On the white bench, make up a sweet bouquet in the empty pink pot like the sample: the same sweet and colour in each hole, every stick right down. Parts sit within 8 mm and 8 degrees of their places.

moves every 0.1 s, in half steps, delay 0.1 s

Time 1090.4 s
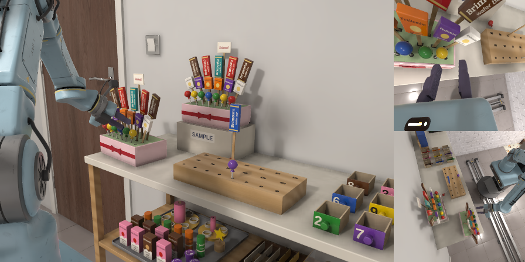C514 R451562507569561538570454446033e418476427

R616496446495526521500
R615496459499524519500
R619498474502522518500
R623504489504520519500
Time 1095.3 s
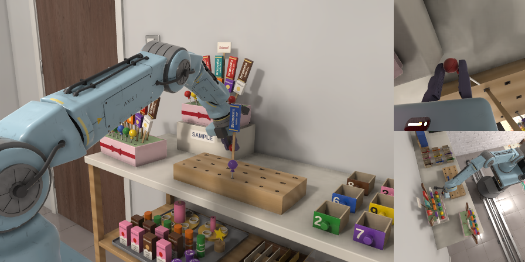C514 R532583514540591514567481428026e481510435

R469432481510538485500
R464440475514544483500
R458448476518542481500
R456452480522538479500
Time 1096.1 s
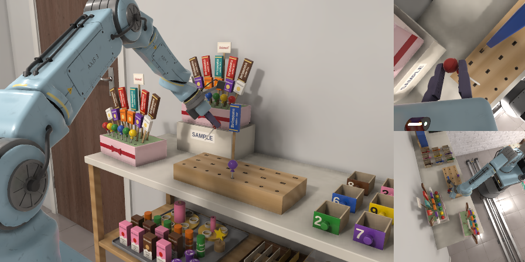C514 R514561505570571510514500401026e453486433

R455472484531522483500
R455474484533520484500
R455476484535518485500
R455478484536516486500e439480487
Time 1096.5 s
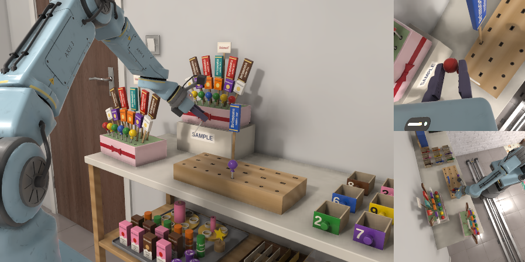C514 R505556502578561515502521402026e438480431

R454480486536514486500
R451482486536510486500
R450486488538508487500
R449490490538506487500
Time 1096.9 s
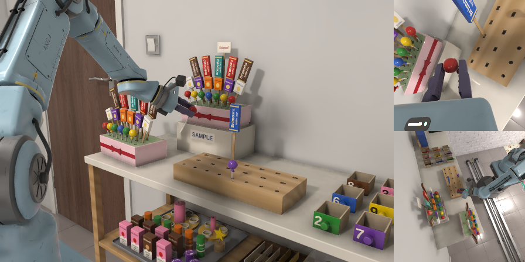C514 R494552498586545524498550413026e424478429

R447494493536502486500
R445498496533496484500
R444504501534492482500
R442508504535488480500
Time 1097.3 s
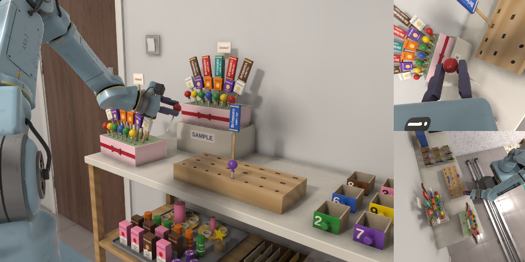C514 R483552497589530535506567426026e409480428

R438512506535482480500
R437514511536476483500
R437520518536466486500
R437526525535460485500
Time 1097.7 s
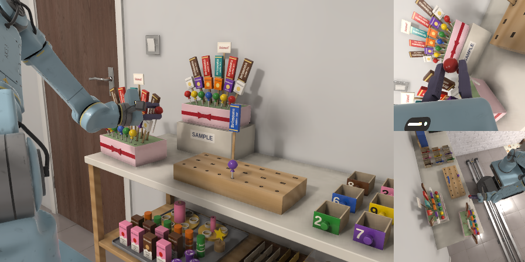C514 R470555499583506555527582450026e395489429

R444534537532456488500
R454542546526456494500
R471544546517466500500
R482540536509478501500
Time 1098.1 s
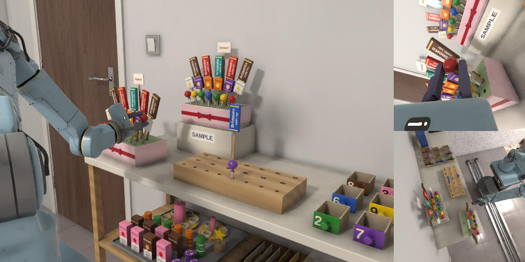C514 R460563508564489576542588477026e390504435

R494526520504490501500
R498510506502498501504
hold
R500498500500500500500
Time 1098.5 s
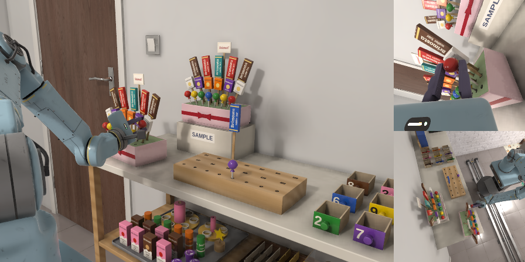C514 R459566511560488579543588480026e390508437

hold
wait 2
R499502502493500496500
R496504502490500490500
R496502502493500493500
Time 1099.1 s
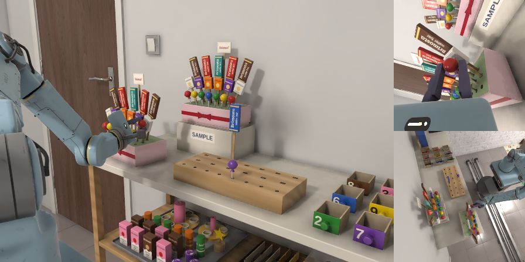C514 R459567511560489579545587478026e389508437

hold
hold
hold
R499502502
R496506502
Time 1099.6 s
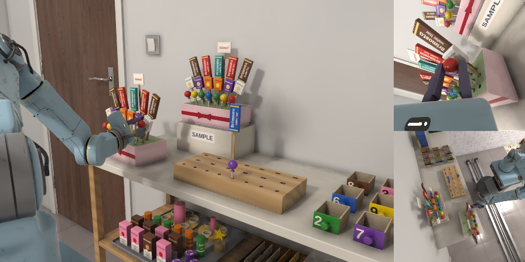C514 R458567511560489580547585476026e389509437

R495512504
R494516505
R492524509
R488532511
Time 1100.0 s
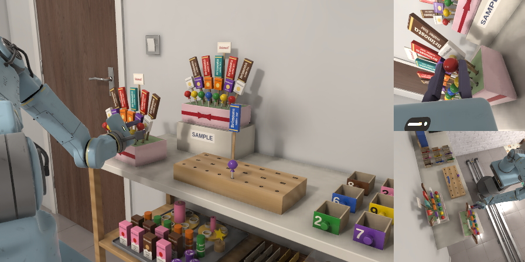C514 R457571513560489579547585476026e389512438

R487534513
R488530511
R493518507500498500500
R495510504
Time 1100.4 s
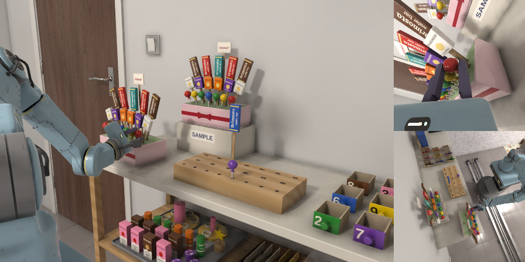C514 R455577514559489580547585476026e388517439

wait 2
R500500500
hold
R500500500500500500510
R500500500500500500507
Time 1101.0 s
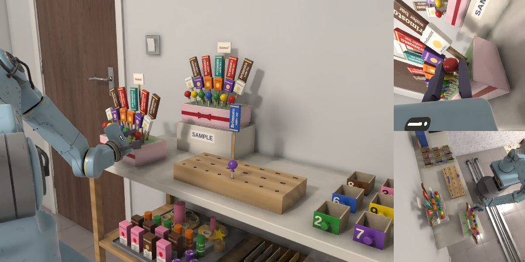C514 R455577515559489580547585477026e388518440

hold
hold
hold
R499504497
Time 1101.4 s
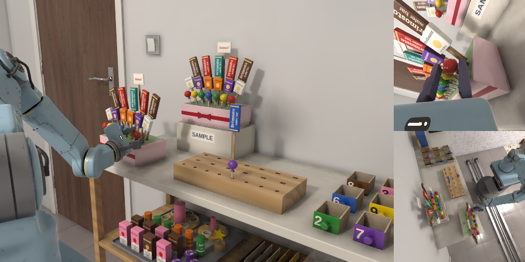C514 R455577515559489580547585477033e388518440

R498506492
R491506482
R480508472
R471508464
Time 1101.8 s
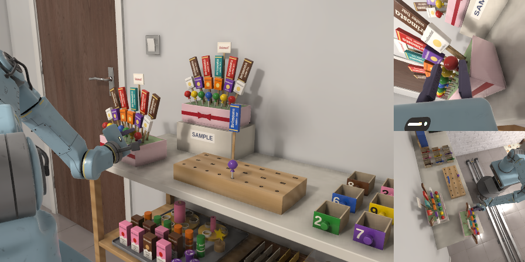C514 R453578511559489580547585477033e386518438

R471500461
R467478456
R467454456500502500539
R473440462
